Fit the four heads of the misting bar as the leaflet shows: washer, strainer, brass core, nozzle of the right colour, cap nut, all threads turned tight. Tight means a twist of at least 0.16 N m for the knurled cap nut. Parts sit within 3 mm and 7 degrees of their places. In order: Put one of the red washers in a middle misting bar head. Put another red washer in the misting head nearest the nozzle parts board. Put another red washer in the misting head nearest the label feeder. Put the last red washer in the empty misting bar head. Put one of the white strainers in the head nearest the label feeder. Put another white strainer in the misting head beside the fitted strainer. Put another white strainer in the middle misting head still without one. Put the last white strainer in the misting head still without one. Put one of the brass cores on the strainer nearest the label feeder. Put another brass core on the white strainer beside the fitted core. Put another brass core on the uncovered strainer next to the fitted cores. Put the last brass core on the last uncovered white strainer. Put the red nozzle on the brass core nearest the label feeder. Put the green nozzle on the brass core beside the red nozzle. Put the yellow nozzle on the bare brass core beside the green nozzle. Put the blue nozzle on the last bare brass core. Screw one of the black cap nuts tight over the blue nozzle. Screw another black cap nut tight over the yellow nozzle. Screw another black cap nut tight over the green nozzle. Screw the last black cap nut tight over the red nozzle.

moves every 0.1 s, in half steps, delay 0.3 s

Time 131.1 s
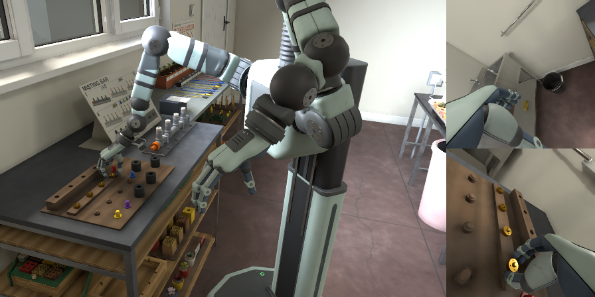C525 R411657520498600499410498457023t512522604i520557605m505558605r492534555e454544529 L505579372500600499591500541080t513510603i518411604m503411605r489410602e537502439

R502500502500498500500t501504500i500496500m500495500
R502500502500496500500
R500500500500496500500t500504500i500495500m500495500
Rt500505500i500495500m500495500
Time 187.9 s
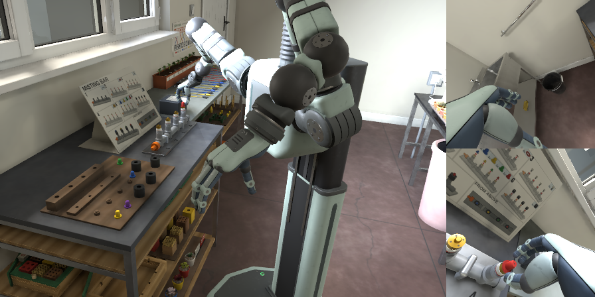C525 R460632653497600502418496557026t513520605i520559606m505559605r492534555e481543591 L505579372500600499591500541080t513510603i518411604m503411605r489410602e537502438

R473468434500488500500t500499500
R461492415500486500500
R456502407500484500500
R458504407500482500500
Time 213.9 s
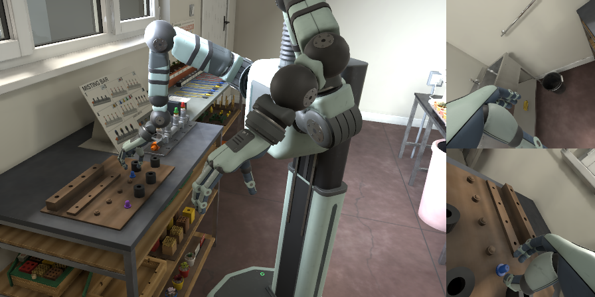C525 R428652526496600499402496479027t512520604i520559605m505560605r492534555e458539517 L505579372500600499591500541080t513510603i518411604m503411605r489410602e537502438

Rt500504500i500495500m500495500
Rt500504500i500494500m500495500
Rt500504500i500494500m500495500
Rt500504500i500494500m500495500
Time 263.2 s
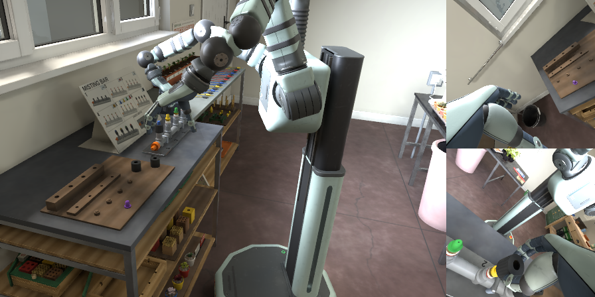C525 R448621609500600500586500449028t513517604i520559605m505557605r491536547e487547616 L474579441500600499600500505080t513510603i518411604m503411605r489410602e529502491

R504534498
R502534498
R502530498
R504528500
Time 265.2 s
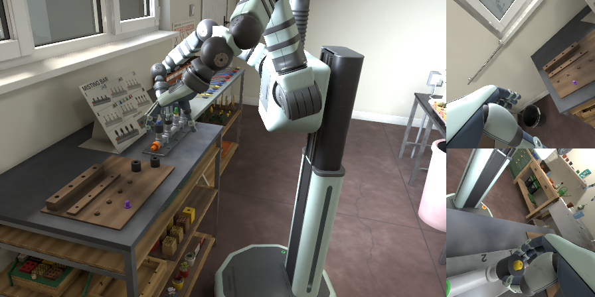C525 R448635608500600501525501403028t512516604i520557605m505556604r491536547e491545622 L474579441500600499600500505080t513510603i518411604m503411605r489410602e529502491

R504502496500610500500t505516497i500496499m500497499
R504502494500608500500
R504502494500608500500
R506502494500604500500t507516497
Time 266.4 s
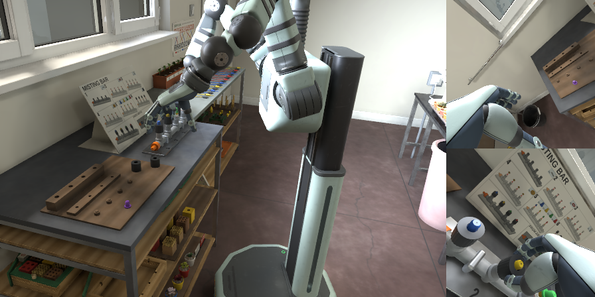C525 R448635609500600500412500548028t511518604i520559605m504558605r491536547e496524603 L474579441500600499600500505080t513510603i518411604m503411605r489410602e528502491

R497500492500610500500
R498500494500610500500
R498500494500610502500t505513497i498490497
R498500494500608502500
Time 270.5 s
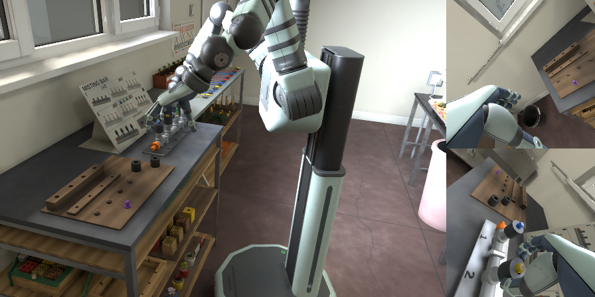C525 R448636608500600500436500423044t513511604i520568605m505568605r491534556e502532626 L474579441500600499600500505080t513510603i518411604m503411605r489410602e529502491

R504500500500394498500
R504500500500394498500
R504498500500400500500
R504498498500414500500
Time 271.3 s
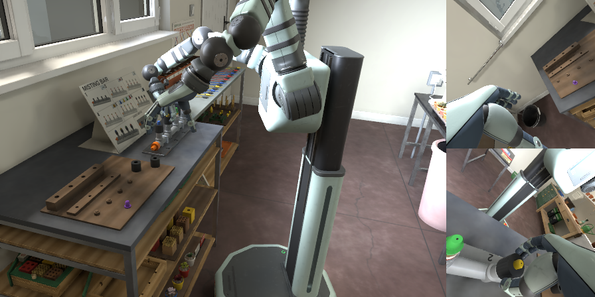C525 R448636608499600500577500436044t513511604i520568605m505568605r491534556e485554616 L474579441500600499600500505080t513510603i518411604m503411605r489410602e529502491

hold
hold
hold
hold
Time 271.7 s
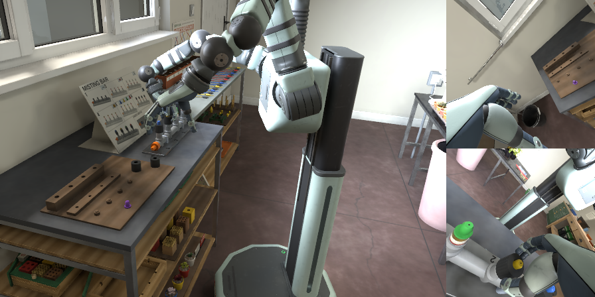C525 R448636608500600500586500449044t513511604i520568605m505568605r491534556e484556613 L475579441500600499600500505080t513510603i518411604m503411605r489410602e529502491

R506498500
hold
hold
hold
Rt499503500i500497500m500497500
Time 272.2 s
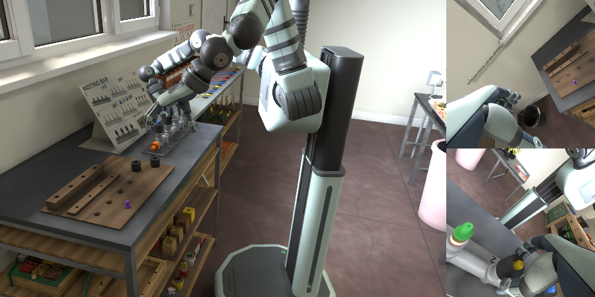C525 R448636608500600500586500449044t513511604i520568605m505568605r491534556e484556613 L474579441500600499600500505080t513510603i518411604m503411605r489410602e529502491

R502500500500504500500t499507500i500493500m500493500
R502500500500508500500t500510500i500490500m500491500
R504498500500514500500t500504500i500495500m500495500
R504498500500526500500t501503500i500501500m500501500r500500499
R504498500502538500500t501508498i500500499m500500499r500500498
R506498498502558502500t502513497i500497499m500498499r500500497
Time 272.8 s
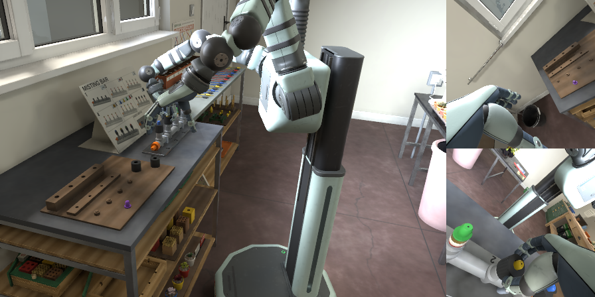C525 R448636608500600500585500447034t512516604i520562605m505562605r491534556e484556614 L474579441500600499600500505080t513510603i518411604m503411605r489410602e529502491

R506498498500576502500
R506498500500594500500t503515497i499494499m500495499r500500498e535452537
R508498497500606500500m500495499r500500498
R508496495500612500500t505514497r500500498
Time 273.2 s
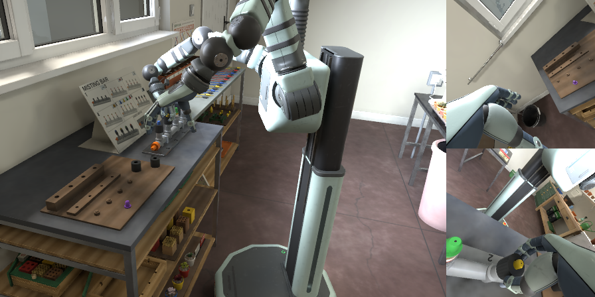C525 R448636608500600501565501424031t510517604i520560605m505561604r491534554e486552617 L474579441500600499600500505080t513510603i518411604m503411605r489410602e529502491

R508498495500612500500t507515498m500497500r500500498
R508498495500612500500r500500498
R507498493500612500500r500501498
R507498493500612500500t508514497m500497499r500501498
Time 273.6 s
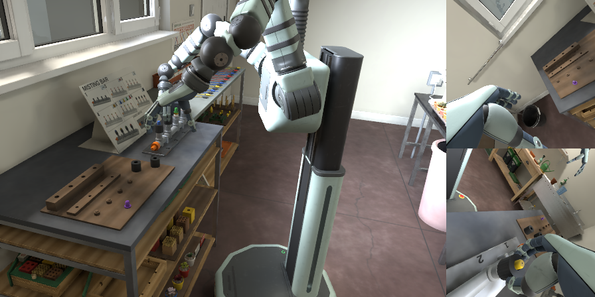C525 R448636609500600501494501400028t507518604i519559604m505558604r491534551e495540625 L474579442500600499600500505080t513510603i518411604m503411605r489410602e529502491

R507498493500612500500
R507498491500604500500
R505498490500596500500t509513497i500493499m500495498r500501499
R505498490500592500500
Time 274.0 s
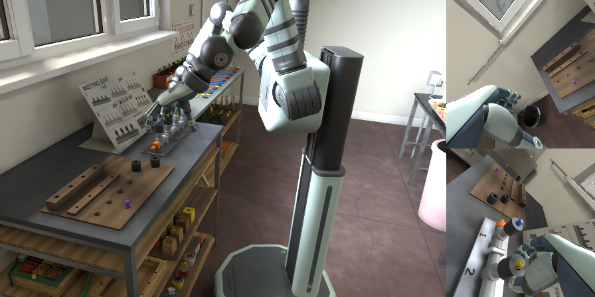C525 R448636609500600501420500440027t507519604i519559605m505558605r491534549e504529626 L474579442500600499600500505080t513510603i518411604m503411605r489410602e529502491

R503498490500588500500
R503498490500586500500
R501498490500588502500
R501498490500592502500t506511497i499491498r500501499
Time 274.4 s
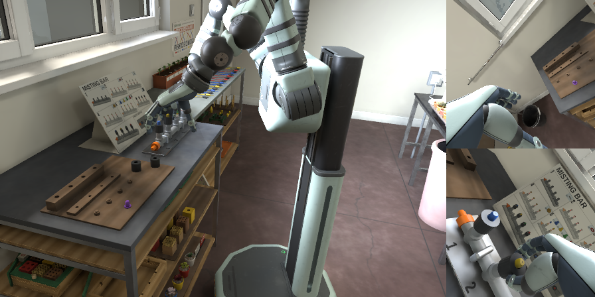C525 R448636609500600501401500511027t509520604i520561605m505559604r491535548e501524614 L474579441500600499600500505080t513510603i518411604m503411605r489410602e529502491

R499498490500600500500
R497498492502606500500
R498498494502610502500
R498498494502612502500
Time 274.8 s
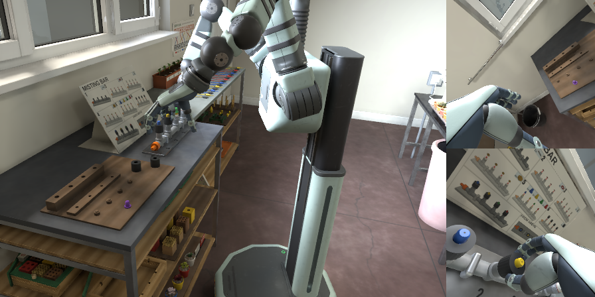C525 R449636609500600500429500570027t511520604i520561605m505560604r491536547e493525594 L474579441500600499600500505080t513510603i518411604m503411605r489410602e529502491

R498496496500614500500
R498496498500612502500
R498498498500600502500
R498496498500580502500
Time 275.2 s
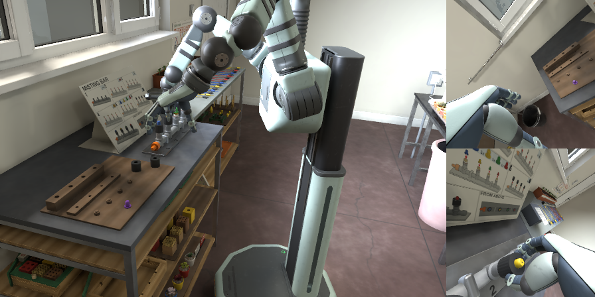C525 R449636609500600501504499600028t511520604i520561605m505559604r491537546e487534585 L475579441500600499600500505080t513510603i518411604m503411605r489410602e529502491

R500496500500552500500
R500496500500522500500t504511498
hold
hold
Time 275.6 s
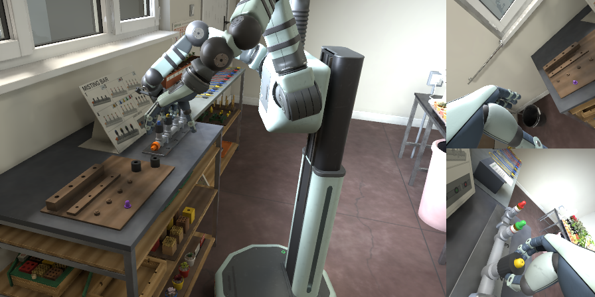C525 R449636608500600500570500571028t511520604i520561605m505559604r491537546e481546585 L474579441500600499600500505080t513510603i518411604m503411605r489410602e529502491

R500496500500498502500t502508499i499494499m500497499
R500496500500496502500t501502500i500498500m500499500
R500496502500496500500t500499500i500501500m500501500
hold
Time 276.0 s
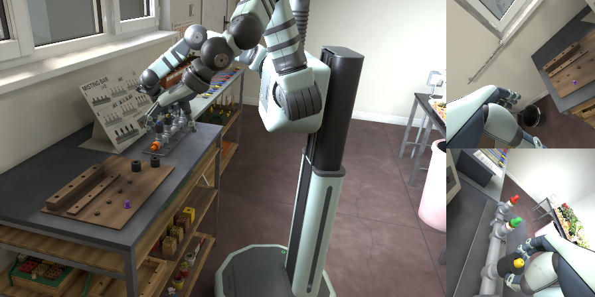C525 R449636608500600500576500564028t512520604i520561605m505559604r491537546e481548585 L475579441500600499600500505080t513510603i518411604m503411605r489410602e529502491

R500498500t500499500i500501500m500501500
Ri500501500m500501500
R502498500500494500500t500497500i500503500m500503500
R502498500500484500500t501494500i500506500m500507500r500499503
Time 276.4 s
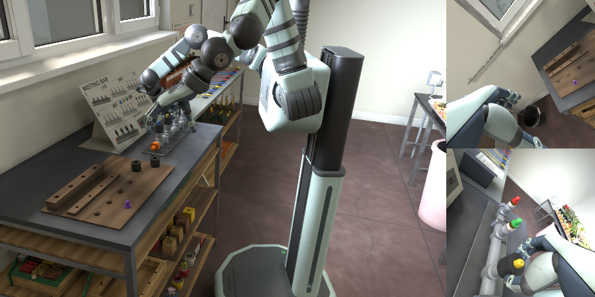C525 R449636608500600500575500566031t511518604i520563605m505560605r491537546e481548585 L474579441500600499600500505080t513510603i518411604m503411605r489410602e529502491

R502500500500462500500i500505500m500507500r500498505
R504500500500440500500t501496500i500502500m500504500r500498506
R504498500498418500500r500499505
R502498500498402500500r500499504
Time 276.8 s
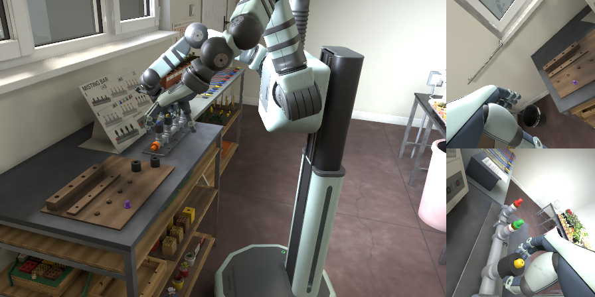C525 R448636608500600500568500573039t512514604i520567605m505565605r491536548e481547585 L474579441500600499600500505080t513510603i518411604m503411605r489410602e529502491

R502498500500396500500
R502498500500396502500t500499500
R502500500498396502500
R502500500498394500500
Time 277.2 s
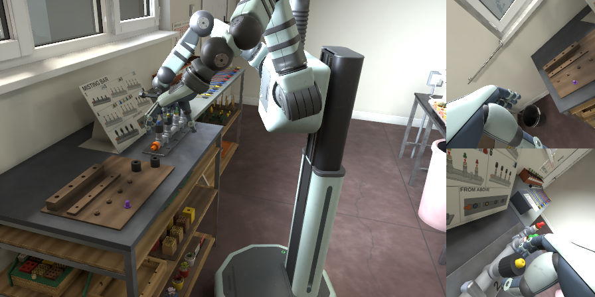C525 R448636608500600500509500600044t512512604i520568605m505568605r491534554e486536585 L475579441500600499600500505080t513510603i518411604m503411605r489410602e529502491

R502498500498396500500
R502498500498400502500
R502498502500408502500e527486586
R500498504500412502500r500500501
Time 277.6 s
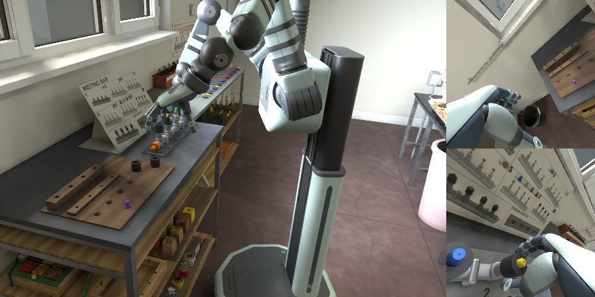C525 R449636608501600500434500575044t512511604i520568605m505568605r491534555e492526590 L474579441500600499600500505080t513510603i518411604m503411605r489410602e529502491

R500498502500412500500
R500500502500410500500
R500500502498408500500
R500498500498400500500
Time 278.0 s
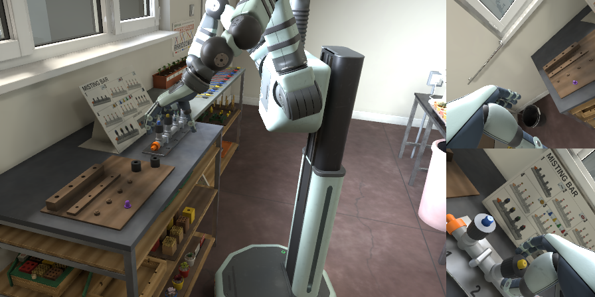C525 R449636608500600501401500514044t512511604i520568605m505568605r491534555e498523608 L474579441500600499600500505080t513510603i518411604m503411605r489410602e528502491

R500498500500394500500
R500500502500392500500
R502500502500394500500
R502500500500394500500
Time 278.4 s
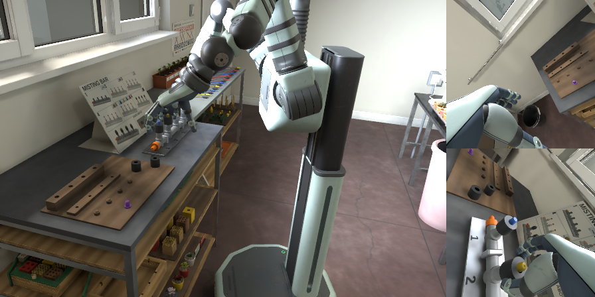C525 R449636608500600500417500445044t512511604i520568605m505568605r491534556e503527623 L475579441500600499600500505080t513510603i518411604m503411605r489410602e528502491

R502498500500394500500
R504498500500394498500
R504498498500396498500
R504500498500396498500
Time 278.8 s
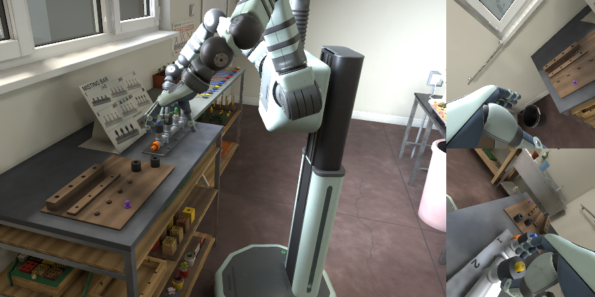C525 R448636608499600501484500401044t512511604i520568605m505568605r491534556e497537624 L474579441500600499600500505080t513510603i518411604m503411605r489410602e528502491

R504498500500398500500
R504498500500414500500
R504498498502438498500
R504498500502468500500
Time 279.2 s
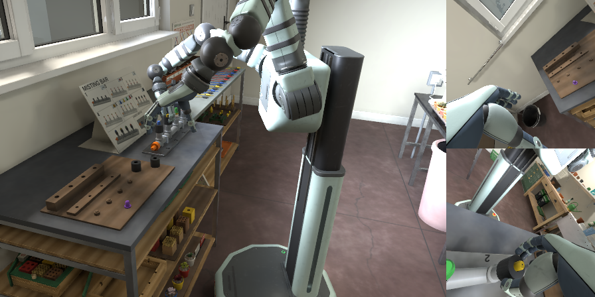C525 R448636608500600500560500420044t512511604i520568605m505568605r491534556e488550619 L474579441500600499600500505080t513510603i518411604m503411605r489410602e528502491

R504498500500490500500
hold
hold
R502498498500502500500t500502500i500498500m500498500
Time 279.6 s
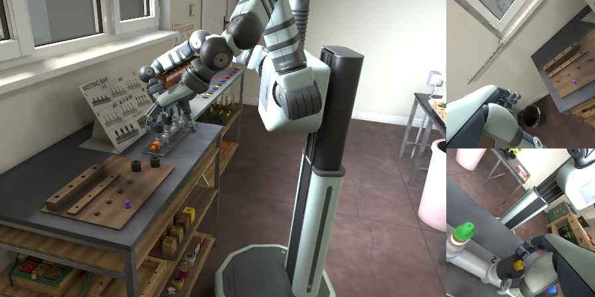C525 R448636608500600500586501450044t512511604i520568605m505568605r491534556e484556613 L474579441500600499600500505080t513510603i518411604m503411605r489410602e529502491

R502498498500506500500t500506500i500494500m500495500
R504500500500510500500t500509500i500491500m500492500
R504498500500514500500t500510500i500492500m500490500
R504498500500524500500t500499500m500496500
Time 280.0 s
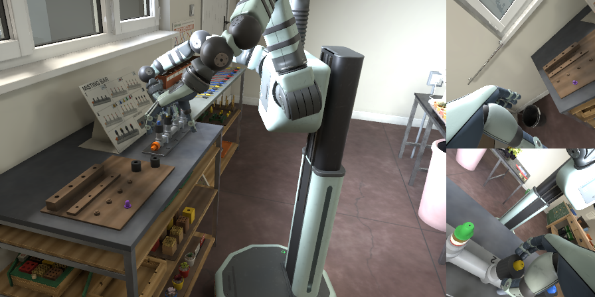C525 R448636608500600500586500449043t512512604i520567605m505567605r491534556e484557613 L474579441500600499600500505080t513510603i518411604m503411605r489410602e529502491

R504500498500538500500i500496500m500496500
R504500498502558502500t502504499i499498499m500500499r500500499
R504498500502576502500t502512498i499497499m500497499r500500498
R504498500500594500500m500499499r500500497
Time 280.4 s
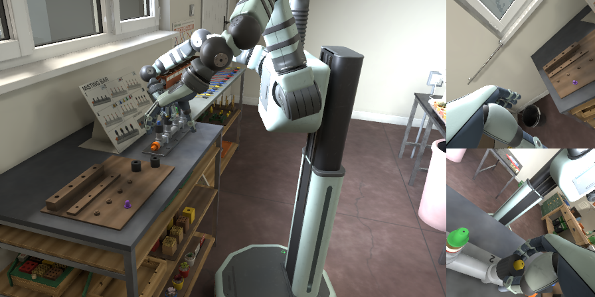C525 R448636608500600500577500436031t511515605i520559606m505559605r491534556e485556615 L474579441500600499600500505080t513510603i518411604m503411605r489410602e529502491

R504498498498606500500t502509499m500499500e541442533
R504496498500612502500t504509499m500498500r500500498
R506496498500610500500t504511499i500496500r500500498
R506498496500612500500t504512498i500495499m500496499r500500498
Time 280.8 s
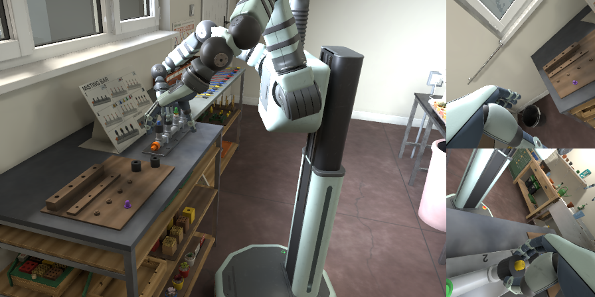C525 R448636608500600500525500403029t510516604i520558605m505558604r491534553e489548620 L474579441500600499600500505080t513510603i518411604m503411605r489410602e529502491

R504498496500612500500t505513498r500500498
R506498496500612500500t505514497i499494498m500494498r500500498
R506498494500610500500t506514497r500501498
R506498494500602500500r500501498
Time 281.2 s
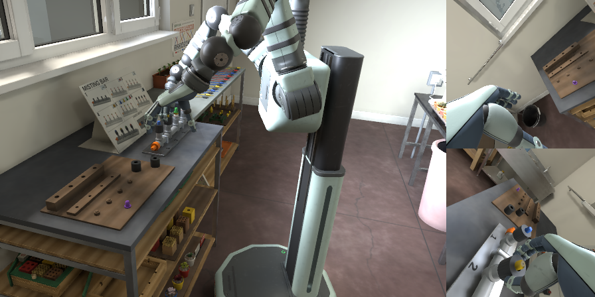C525 R448636609500600500443500418028t509517604i520558605m505558605r491534551e499534625 L474579441500600499600500505080t513510603i518411604m503411605r489410602e529502491

R506498494500596500500r500501498
R505498492500592500500
R505498492502588500500
R505498492500586498500t505512498i499492499r500501499
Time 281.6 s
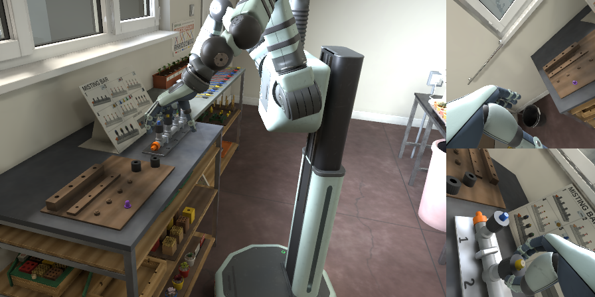C525 R448636609500600500401500484028t510518604i520559605m505559605r491535549e502526621 L474579441500600499600500505080t513510603i518411604m503411605r489410602e529502491

R503498492500588500500
R503498492500592500500
R501498492500598500500
R501498492502606500500t504511498i499490497m499492497
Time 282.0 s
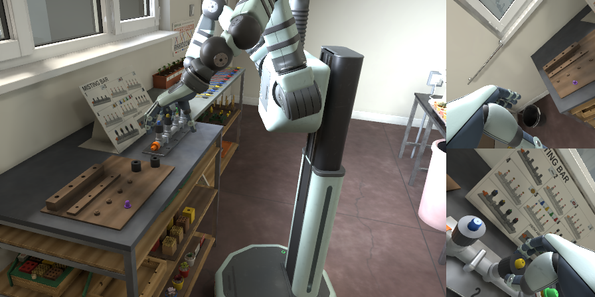C525 R448636609500600500413500550028t511519604i520560606m505559605r491535547e496523602 L474579441500600499600500505080t513510603i518411604m503411605r489410602e528502491

R500498494502612500500
R500498494500614500500
R500498494500614500500
R500498496500612500500
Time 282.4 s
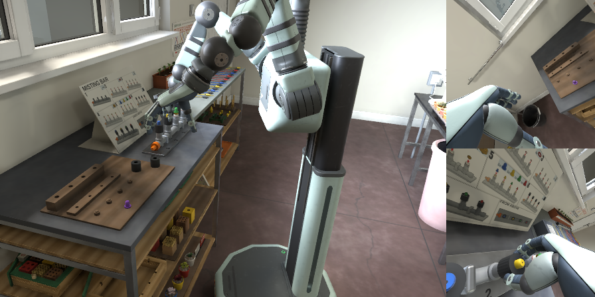C525 R449636609499600501472499596028t512519604i520560606m505559605r491536547e490528586 L475579441500600499600500505080t513510603i518411604m503411605r489410602e529502491

R500498496500598500500
R500496496500580500500
R502496496500552500500
R502498496498522500500
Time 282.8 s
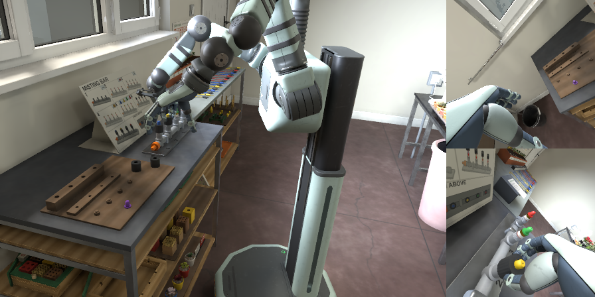C525 R449636609500600501553500585028t512518605i520559605m505558605r491536547e484540584 L474579441500600499600500505080t513510603i518411604m503411605r489410602e529502491

Rt502512497i499492498
hold
R500496498500500500500m500494498
R500496498500498500500t501505499i499496499m500497499
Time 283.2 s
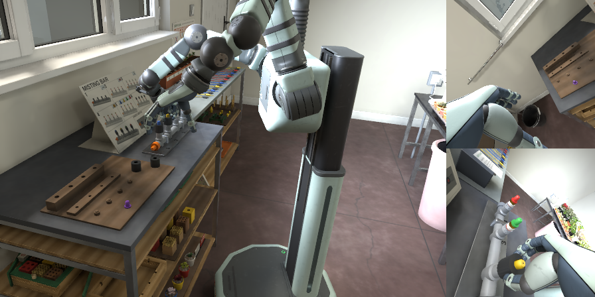C525 R449636608500600500577500564028t513518605i520559605m505558604r491536547e481548585 L474579441500600499600500505080t513510603i518411604m503411605r489410602e529502491

R502496498500496500500t500499500i500499500m500499500
R502496498500496502500i500501500m500501500
Rt500499500
R502498498500498500500t500499500m500501500
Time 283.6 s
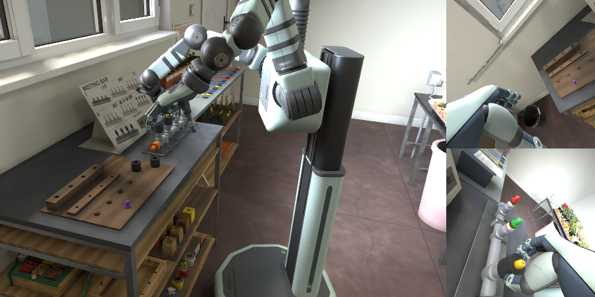C525 R449636608500600500576500565029t512518604i520560605m505559605r491536547e481548585 L474579441500600499600500505080t513510603i518411604m503411605r489410602e529502491

Rt500498500i500501500m500501500
R502500500500496500500t500495500i500505500m500505500r500500501
R502498500500490500500t500494500i500507500m500508500r500499504
R502498500500474500500i499505500m500506500
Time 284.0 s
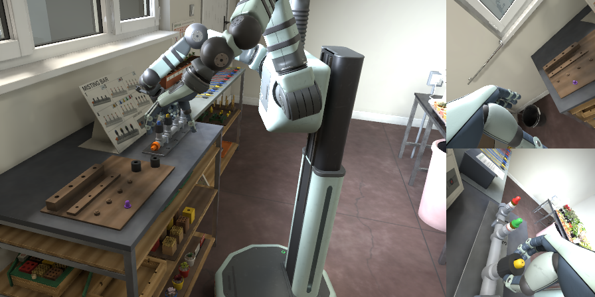C525 R449636608500600501575500566032t512517604i520562605m505561605r491536547e481547585 L474579441500600499600500505080t513510603i518411604m503411605r489410602e529502491

R504500500500450500500i499502500r500499505
R504498500500426500500m501500500r500499504
R502498500498408500500r500499504
R502498500498396500500
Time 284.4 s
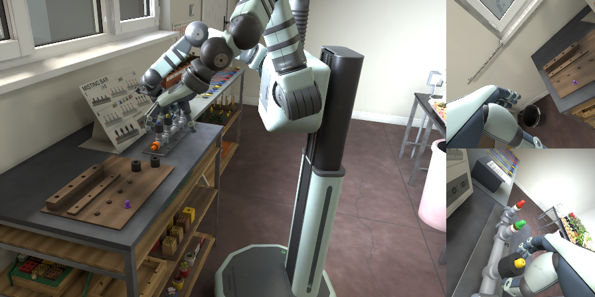C525 R448636608500600501564500577044t512511604i520568606m505568605r491535551e482545584 L474579441500600499600500505080t513510603i518411604m503411605r489410602e529502491

R504498500500394500500
R502500500500396500500
R500500500498396500500
R502498500498396500500
